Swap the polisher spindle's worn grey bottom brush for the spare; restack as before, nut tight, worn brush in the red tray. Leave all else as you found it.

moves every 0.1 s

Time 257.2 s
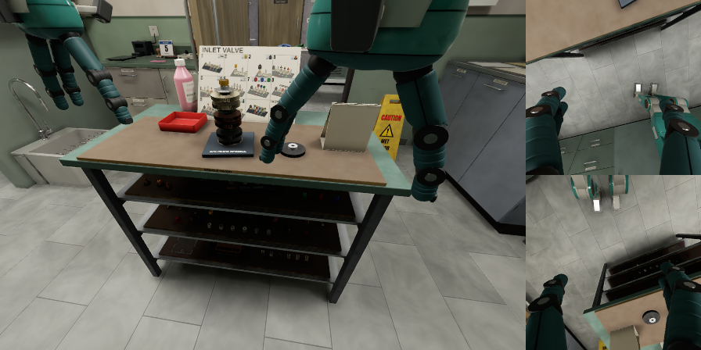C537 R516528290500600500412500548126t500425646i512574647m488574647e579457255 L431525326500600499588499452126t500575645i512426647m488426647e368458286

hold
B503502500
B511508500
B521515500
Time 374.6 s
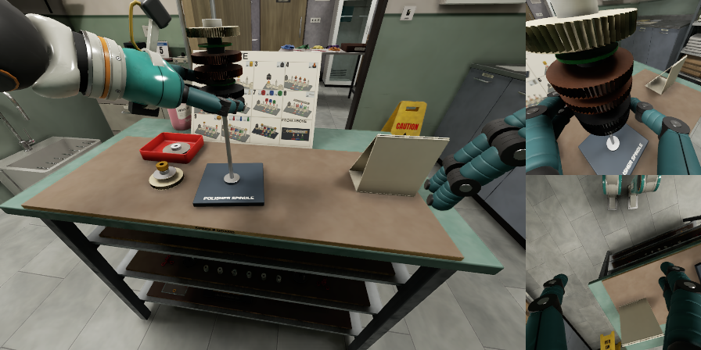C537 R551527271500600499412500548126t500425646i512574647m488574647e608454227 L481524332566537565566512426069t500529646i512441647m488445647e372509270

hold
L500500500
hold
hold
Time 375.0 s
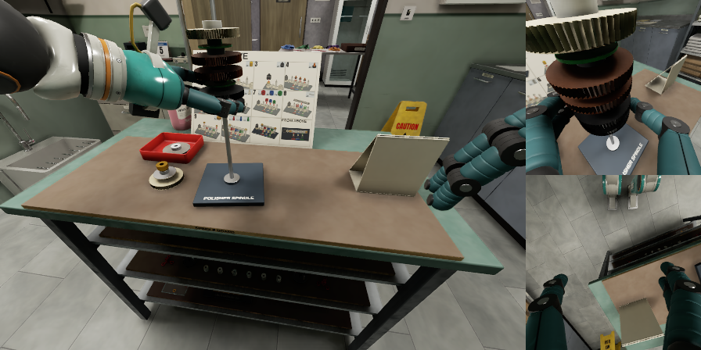C537 R551527271500600499412500548126t500425646i512574647m488574647e608454227 L481525332566537565566512426069t500528646i512441647m488445647e372509270

L500506500
L500512500
L500514499
L500514499
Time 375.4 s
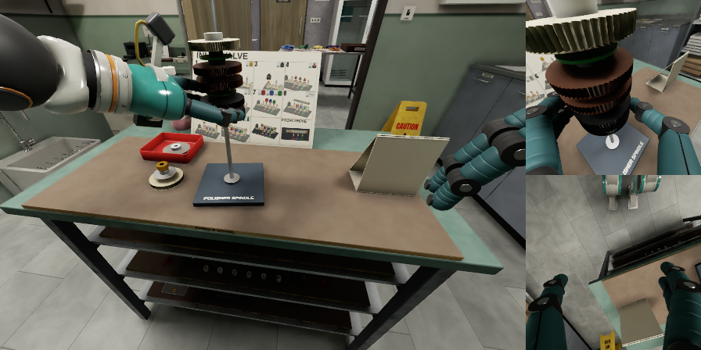C537 R551527271500600499412500548126t500425646i512574647m488574647e608454227 L481529333566537566566512426069t500528646i512441647m488445647e372512268

L500515499
L500515499
L500515499
L500515499
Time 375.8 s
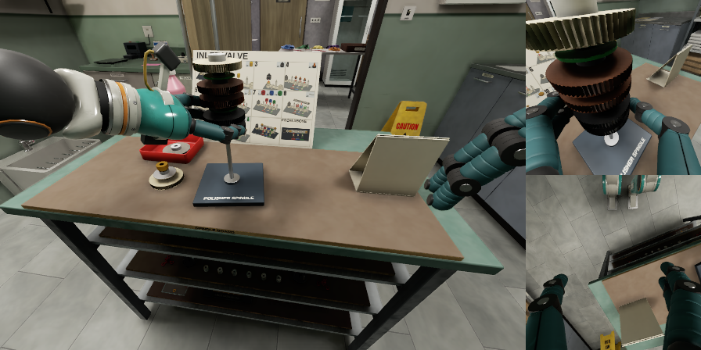C537 R551527271500600499412500548126t500425646i512574647m488574647e608454227 L481535332566537566566512426069t500528646i512441647m488445647e374516264

L500515499e502504496
L500515499e502504496
L500514500
L500514499
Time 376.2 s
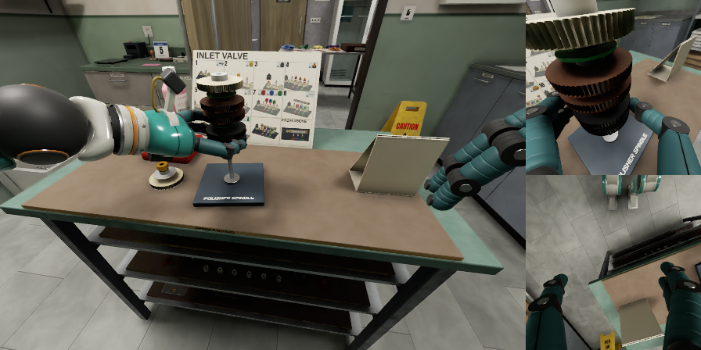C537 R551527271500600499412500548126t500425646i512574647m488574647e608454227 L481542332566537565566512426069t500528646i512440646m488445647e375518262

L500514499
L500515500
L500517500
L500518499
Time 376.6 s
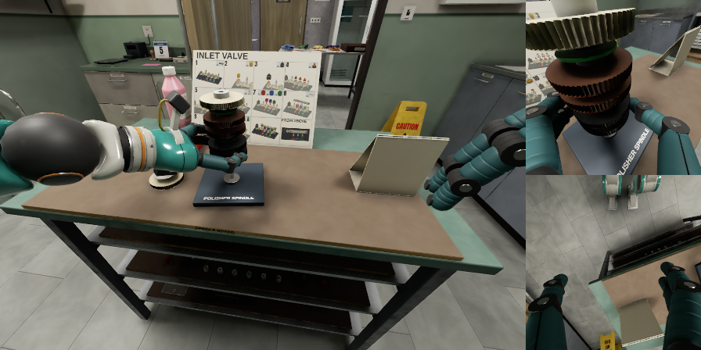C537 R551527271500600499412500548126t500425646i512574647m488574647e608454227 L481549332566537566566512426069t500528646i512440646m488445647e377521259

L500522499
L500527500
L500525500
L500519499
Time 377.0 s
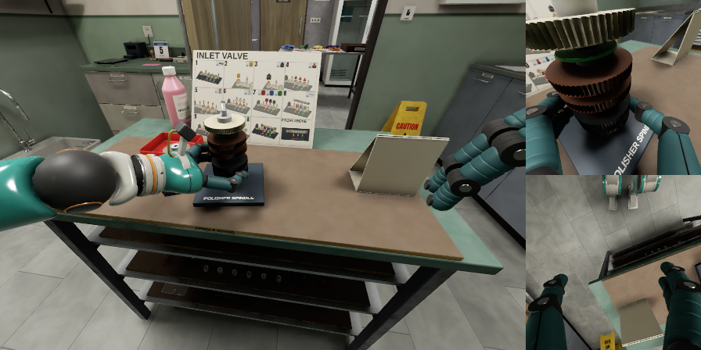C537 R551527271500600499412500548126t500425646i512574647m488574647e608454227 L481559332566537566566512426069t500528646i512440646m488445647e380526255

L499513499
L500508500
hold
hold
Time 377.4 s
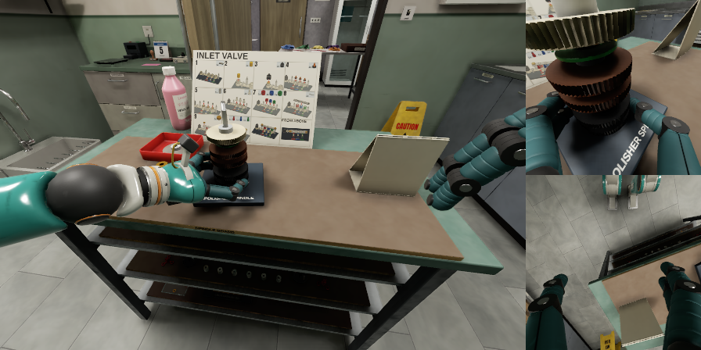C537 R551527271500600499412500548126t500425646i512574647m488574647e608454227 L481564332566537566567512426069t500528646i512440646m488444647e381528253

hold
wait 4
Lt500512500m500494500
Lm500493499
Lt500513500m500492499
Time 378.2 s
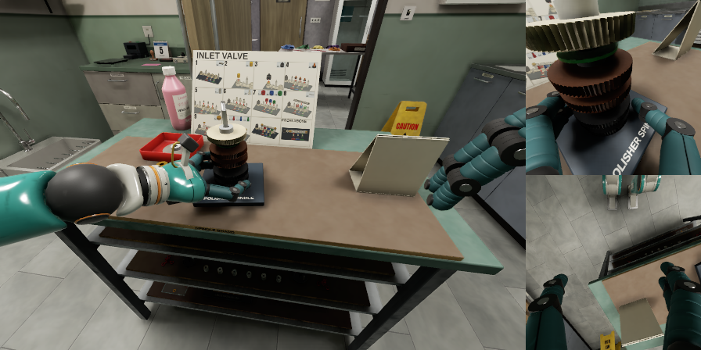C537 R551527271500600500412500548126t500425646i512574647m488574647e608454227 L481563332566537566567512426079t500537646i512440647m488440646e381528253

Lt500509499m500493499
Lt500501500m500496500
Lt500498500m500499501
hold
Lt500498500
Lt500498500
Lt500498500
hold
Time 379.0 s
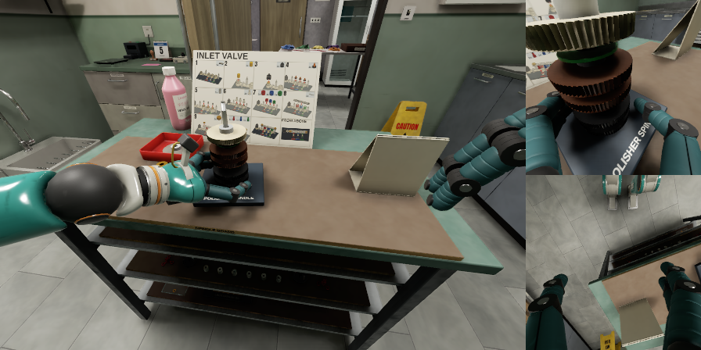C537 R551527271500600499412500548126t500425646i512574647m488574647e608454227 L481563332566537566567512426082t500538645i512440647m488436647e381528253

hold
L492498492t500527500i500496500
L484496483499500500500e484489486
L478494478497499502500i500496500
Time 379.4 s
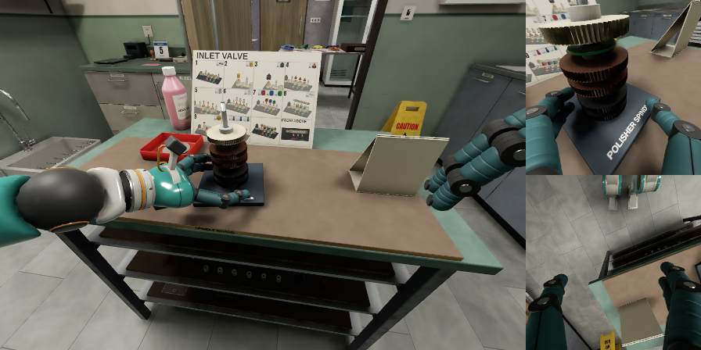C537 R551527271500600500412500548126t500425646i512574647m488574647e608454227 L476562328565538565567512426106t500559646i512437647m488436647e378526250

L475492478493496504500t500510499
L472489482485492508500
L470486489479490511500
L469484499476489513500e480455544
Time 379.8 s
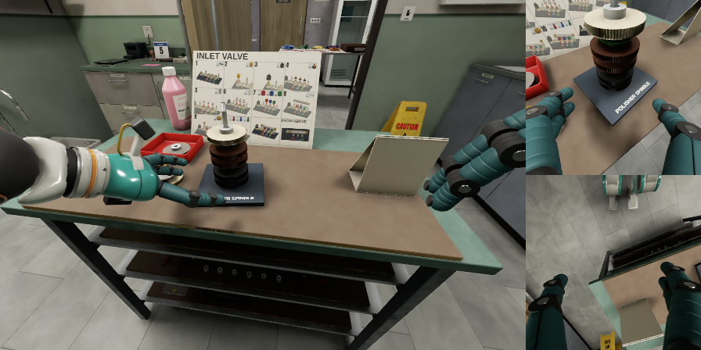C537 R551527271500600500412500548126t500425646i512574647m488574647e608454227 L463558321551562560574503433112t500565646i512436647m488436647e367514252

L469483509475488514500e487451554
L471483518476488514500e498453555
L473484524476488514500
L475488529476488514500
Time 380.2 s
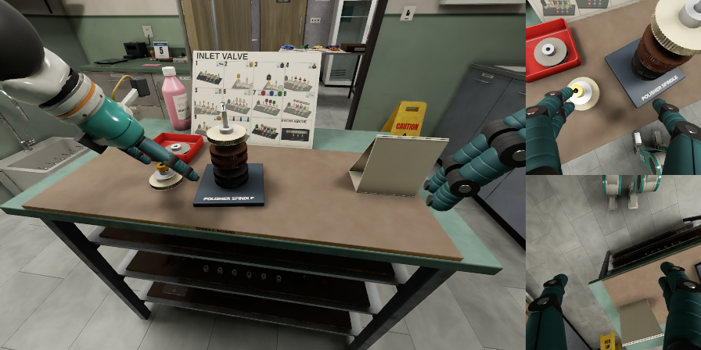C537 R551527271500600500412500548126t500425646i512574647m488574647e608454227 L450552329526588539585498447112t500565646i512436647m488436647e366494274

L477492531475488514500
L481500530476489513500
L486509526479490511500
L492517516483492509500
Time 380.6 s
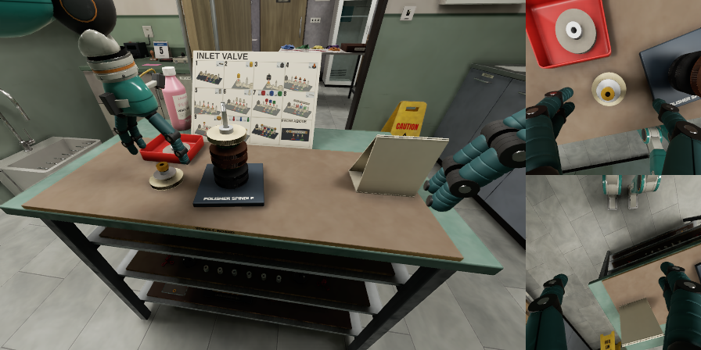C537 R551528271500600499412500548126t500425646i512574647m488574647e608454227 L442554340505600508592498461112t500565646i512436647m488436647e376491291

L497519507488494507500
L500512502494497504500
L500504500498499502500
hold
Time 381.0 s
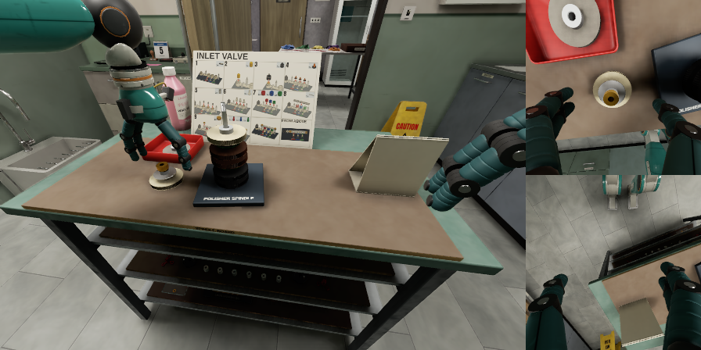C537 R551527271500600500412500548126t500425646i512574647m488574647e608454227 L442558341500600500594500465112t500565646i512436647m488436647e383495295

L500500500
L500501500t500495500i500504500m500504500
L500507500t500488500i500512500m500511500
L500513500t500488500m500511500
L500518501t500498500i500501500m500501500
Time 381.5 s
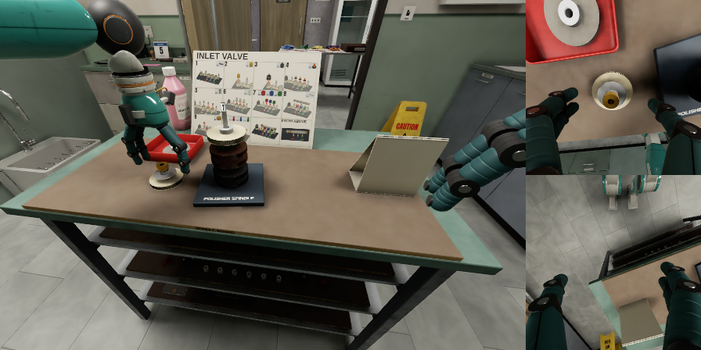C537 R551528271500600499412500548126t500425646i512574647m488574647e608454227 L442561340500600500594500465094t500556646i512445647m488444647e383496295

L500520501t500492501i500505501m500505501
L500517500t500502500i500502500m500503500
L499512500t500500499m500504500
L500506500t500501499i500499499m500499499
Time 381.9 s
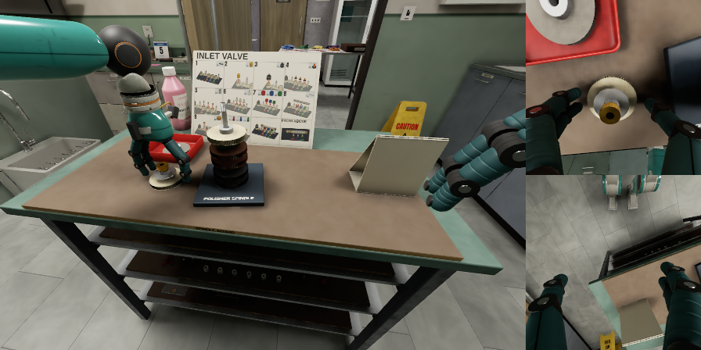C537 R551527271500600499412500548126t500425646i512574647m488574647e608454227 L442569341500600500594500465090t500555646i512448647m488448647e385500294

Lt500491500i500506500m500506500
Lt500498500i500501500m500501500
Lt500494500i500505500m500505500
Lt500503500i500498500m500498500
L499500500
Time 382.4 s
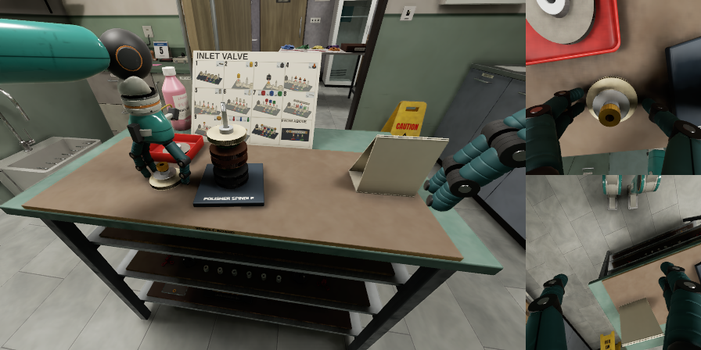C537 R551527271500600500412500548126t500425646i512574647m488574647e608454227 L442569341500600500594500465082t500550646i512451647m488451647e385500294

L499501500i500497500
L499501500
L499502500
hold
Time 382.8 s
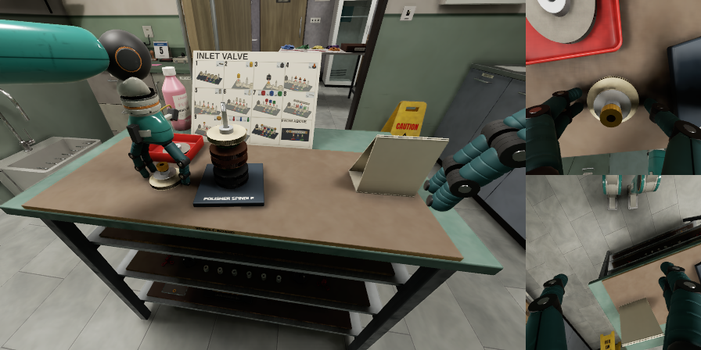C537 R551527271500600499412500548126t500425646i512574647m488574647e608454227 L441570341500600500594500465087t500553646i512449647m488449647e384500294

L500502500
hold
L500502500
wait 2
L500501499500500500500
hold
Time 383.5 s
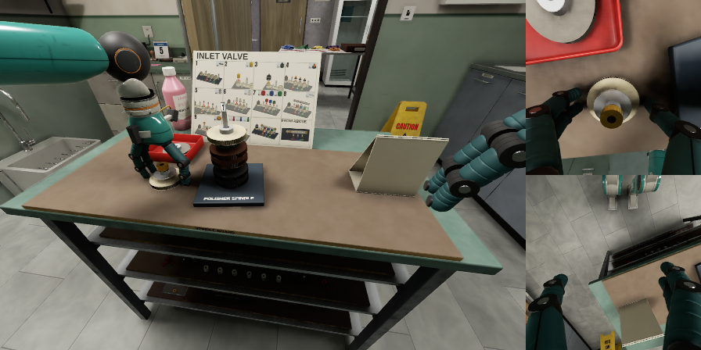C537 R551528271500600499412500548126t500425646i512574647m488574647e608454227 L441570341500600500594500465087t500553646i512449647m488448647e384500293

hold
L500501500t500494500i500504500m500503500
Lt500486500i500512500m500511500
hold
Lt500489500i500512500m500511500
L499502500i500500499m500510500
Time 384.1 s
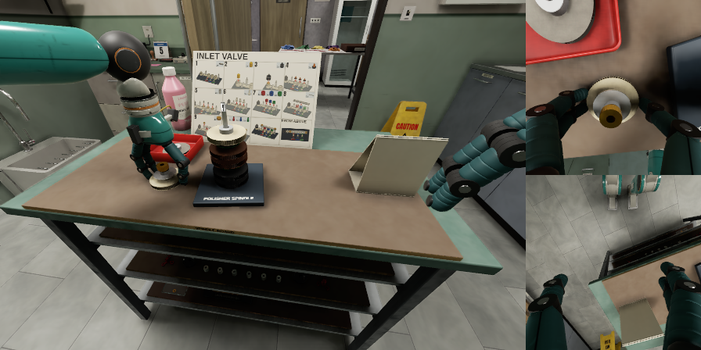C537 R551528271500600500412500548126t500425646i512574647m488574647e608454227 L442570341501600500594499465069t500544646i512458647m488457647e384500294

Lt500499500i500498500m500500499
Lt500498500i500506500m500505500
Lt500489499i500514499m500512499
Lt500481497i500519497m500517498
